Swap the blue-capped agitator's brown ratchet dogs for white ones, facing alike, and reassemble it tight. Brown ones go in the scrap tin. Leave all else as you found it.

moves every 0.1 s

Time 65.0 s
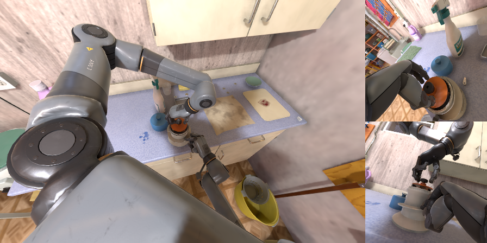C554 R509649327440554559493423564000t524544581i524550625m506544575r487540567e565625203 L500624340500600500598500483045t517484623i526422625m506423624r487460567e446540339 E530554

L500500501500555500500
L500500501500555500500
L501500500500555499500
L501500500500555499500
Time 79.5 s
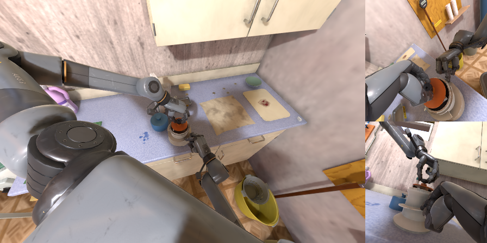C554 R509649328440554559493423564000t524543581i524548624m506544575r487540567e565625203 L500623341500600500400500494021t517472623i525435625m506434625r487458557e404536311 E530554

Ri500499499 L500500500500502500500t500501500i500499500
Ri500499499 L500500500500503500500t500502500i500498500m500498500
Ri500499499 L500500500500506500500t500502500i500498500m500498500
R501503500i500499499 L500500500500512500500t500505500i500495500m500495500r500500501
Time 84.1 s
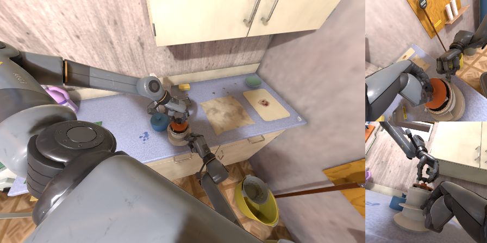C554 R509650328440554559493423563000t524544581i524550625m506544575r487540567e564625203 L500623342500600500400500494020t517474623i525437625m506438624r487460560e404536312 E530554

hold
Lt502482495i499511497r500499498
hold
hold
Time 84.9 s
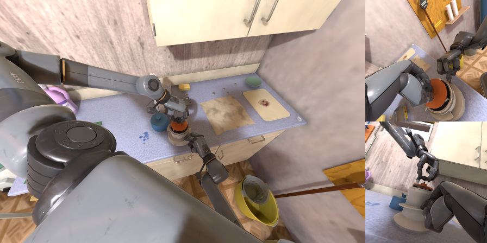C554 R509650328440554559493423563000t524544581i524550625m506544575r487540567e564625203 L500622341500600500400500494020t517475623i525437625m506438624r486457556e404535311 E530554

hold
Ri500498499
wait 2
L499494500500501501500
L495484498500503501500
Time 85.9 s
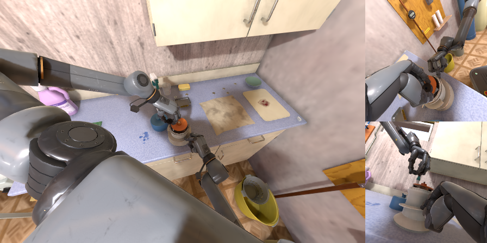C554 R509650328440554559493423563000t524544581i524550625m506544575r487540567e564625203 L490619337500600500401500511020t517475623i525437625m506438624r486457556e400529302 E530554

L457541482499526500500
L462548483499527500500
L468549485500525500500
L472545487500522501500
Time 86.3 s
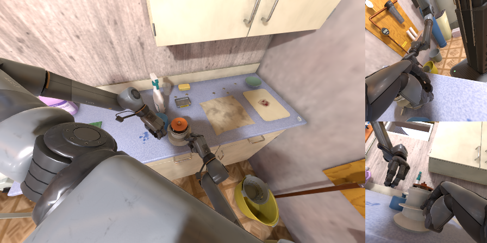C554 R509650328440554559493423563000t524544581i524550625m506544575r487540567e564625203 L471640328501600500414501551020t517475623i525437625m506438624r486457556e400534304 E530554

L479538490500516501500
L488531495500509501500e505515513
L495526498500504500500e506513512
L499522500501502500500
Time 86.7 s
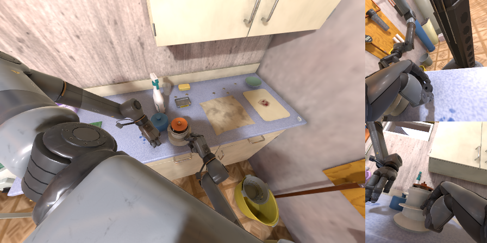C554 R509650328440554559493423563000t524544581i524550625m506544575r487540567e564625203 L465654325500600500424501564020t517475623i525437625m506438624r486457556e403541310 E530554

L499515500
L500506501
hold
hold
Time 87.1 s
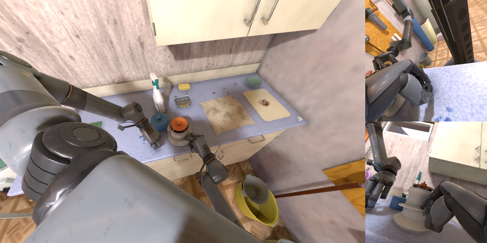C554 R509649328440554559493423563000t524544581i524550625m506544575r487540567e564625203 L464658325500600500424500565020t517475623i525437625m506438624r486457556e403543312 E530554

L500500500
hold
hold
hold
L500500500
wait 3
L500502501
L500503501
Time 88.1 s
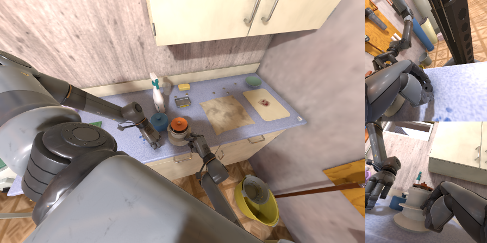C554 R509649328440554559493423563000t524544581i524550625m506544575r487540567e564625203 L464658325500600500424500565020t517475623i525437625m506438624r486457556e403543312 E530554

L500503500
L500503500
L500504501
L500504501
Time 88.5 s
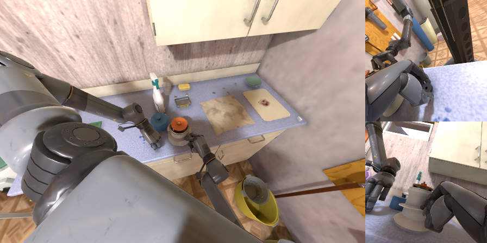C554 R509649328440554559493423563000t524544581i524550625m506544575r487540567e564625203 L464660325500600500424500565020t517475623i525437625m506438624r486457556e404544312 E530554

R500500501500500500500 L500500501
hold
Ri500499499
hold
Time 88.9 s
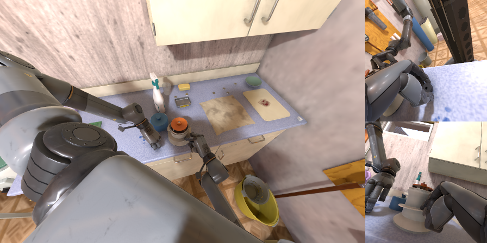C554 R509649328439553559494423563000t524544581i524549624m506544575r487540567e564625203 L464659325500600500424500565020t517475623i525437625m506438624r486457556e403544312 E530554

hold
Ri500500499
Ri500500499
Ri500501500
L500501500
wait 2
Ri500501500 Lt501487497i499508497m500506498
L500501500500501500500t500496499i500502499m500502499
L500501500500502500500t500501500i500499500m500499500
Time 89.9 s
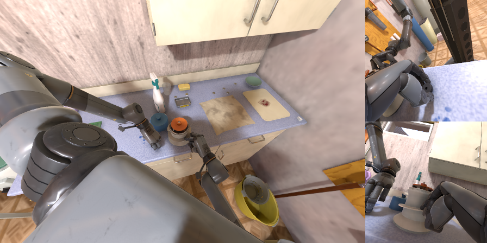C554 R509649328439553559494423563000t524544581i524549624m506544575r487540567e564625203 L464660325500600500425500566022t516476623i525437624m506438624r486457556e404544312 E530554

Ri500502500 L500501500500502500500t500501500i500498500m500499500
Ri500502500 Lt500501500i500498500m500498500
R501500499i500502500 L500499500500501500500t500502500i500497500m500497500
R506494494i500502500 L501488500t500506500i501491500m500491500r500501502
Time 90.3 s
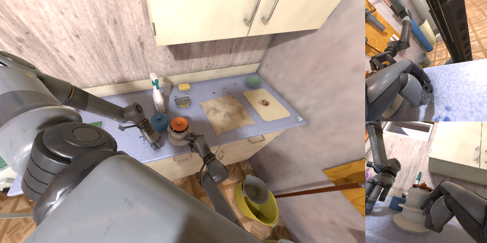C554 R509649328440554559494423563000t524544581i524549624m506544575r487540567e565625203 L464659325500600500426500567026t516478623i525435624m506436624r486457556e404544313 E530554

R512486488i500502500 L502475501500503500500t501510500i501487500m500487500r500502506
R520477483499501501500i500501500 L507464502500514500500t501506500r500503507
R528474480497503503500i500499500 L513459503499527500500t500502500i501494500m500494500r500502507
R538476480493508507500i500499500 L517461507499538500500i500499500r500501505
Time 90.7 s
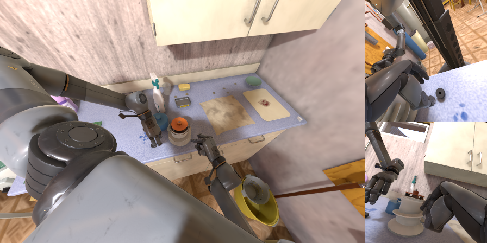C554 R520639320440554559498425567000t524544581i524548624m506544575r487540567e573623194 L468643326500600500447500585045t517485623i526423625m506423625r487460564e404539311 E530554

R545478482489512510500 L519466509499544500500
R546480484488514511500i500499500 L520468510499547501500t500499500
R543483485489513511500 L521469510500548501500r500500501
R533487488491511509500 L523472510500548500500e534505530
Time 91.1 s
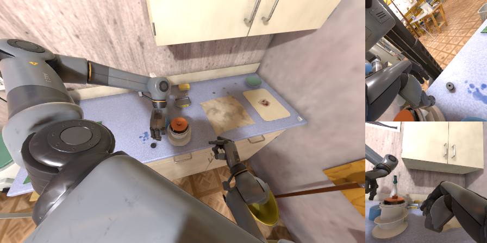C554 R539631313443555561523440576000t524544581i523547624m506544575r487540567e576617180 L476629330500600501514499599044t517484623i526423625m506423625r487460566e412542321 E530554

R522491492494507506500 L526474511500549500500
R512496496497504503500 L528477512500549501500
L529481513500548501500
L529485514499546500500
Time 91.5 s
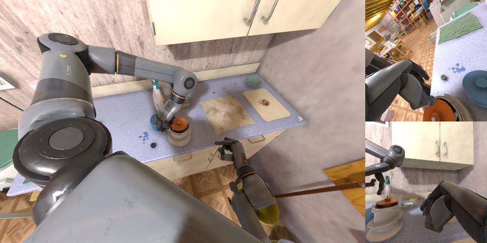C554 R543629311444556562529444577000t524544580i523547624m506544575r487540567e576615176 L488620335500600501576499565044t517484623i526423625m506423625r487460566e428543332 E530554

L529487512499543500500
R499500500 L524491509500533500500
L517495506501522500500e520490506
L508498504501512500500
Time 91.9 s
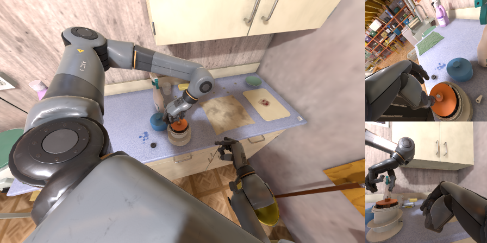C554 R543629312444556562529444577000t524544580i523547624m506544575r487540567e576615176 L497616339500600500596500526044t517484623i526423625m506423625r487460566e440542337 E530554

hold
hold
hold
hold
hold
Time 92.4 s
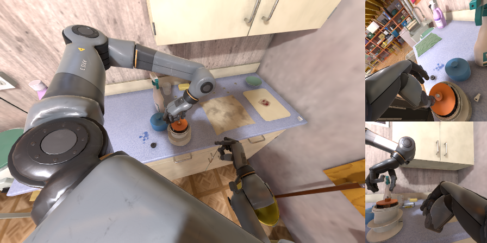C554 R543629311444556562529444577000t524544580i523547624m506544575r487540567e576615176 L497616339500600501597500525044t517484623i526423625m506423625r487460566e442541338 E530554

L505506505
L508513510
L507517508499500500500
L504518505
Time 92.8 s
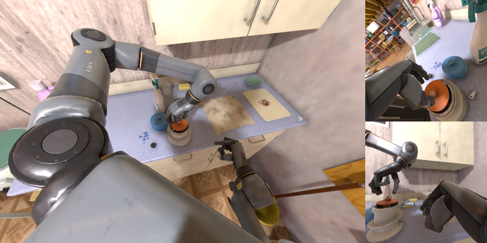C554 R543629312444556562529444577000t524544580i523547624m506544575r487540567e576615176 L499620342500600500597500525044t517484623i526423625m506423625r487460566e445543339 E530554

L501518502
L500515500
L500509499
hold
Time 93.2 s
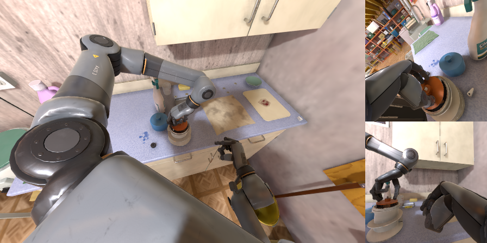C554 R543629312444556562529444577000t524544580i523547624m506544575r487540567e576615176 L500627342500600500597500525044t517484623i526423625m506423625r487460566e447546339 E530554

L500500500
hold
Lt500497500i500503500m500503500
Lt500495500i500505500m500505500
Lm500505500
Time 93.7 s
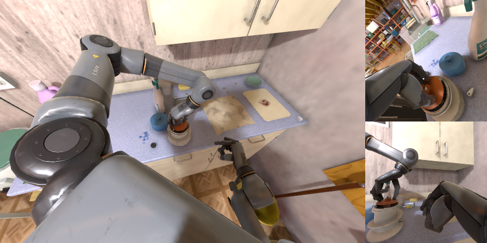C554 R543629312444556562529444577000t524544580i523547624m506544575r487540567e576615176 L500627342500600500597500525040t517482623i526425625m506425625r487460566e447546339 E530554

Lt500496500i500504500m500505500
Lt500496500i500504500m500505500
Li500504500m500505500
Lt500496500i500504500m500505500
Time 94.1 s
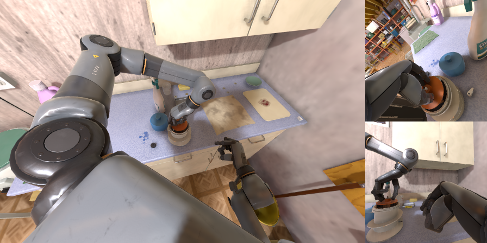C554 R543629311444556562529444577000t524544580i523547624m506544575r487540567e576615176 L500627342500600500597500525029t517477623i526431624m506432625r487460566e446546339 E530554

Lt500496500i500504500m500505500
Lt500496500i500504500m500505500
Lt500496500i500504500m500505500
Lt500496500i500504500m500505500
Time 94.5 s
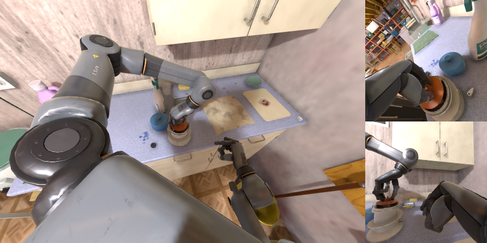C554 R543629311444556562529444577000t524544580i523547624m506544575r487540567e576615176 L500627342500600500597500525019t517473624i525436625m506438625r487460566e447546339 E530554

Lt500501500i500505500m500501500
Lt500501500i500505500
Li500505500m500499499
Li500505500
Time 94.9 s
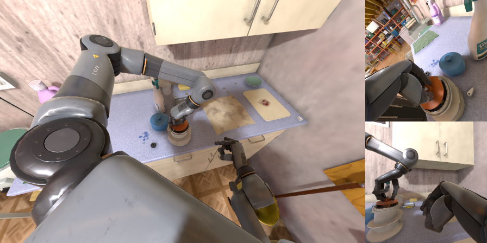C554 R543629311444556562529444577000t524544580i523547624m506544575r487540567e576615176 L500627342500600500597500525018t517474624i525441625m506438625r487460566e447546339 E530554

Lt500495499i500501499m500502499
Lt501490498i500503499m500505499r500499498
Lr500500497
L500498500t501490497i500505498m500505498
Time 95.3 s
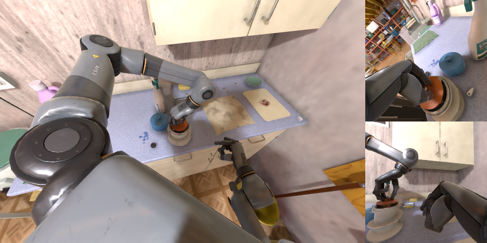C554 R543629311444556562529444577000t524544580i523547624m506544575r487540567e576615176 L500627342500600500597500525015t517472623i525441625m506438625r487460564e446546339 E530554

L500489500t501489497i500506497m500506497r500500497
L501478500500501500500t501488497m500507497r500500497
L505472503500504500500i500505498e501483499
L512474507500509500500t501487497i500506499r500500497e510478500
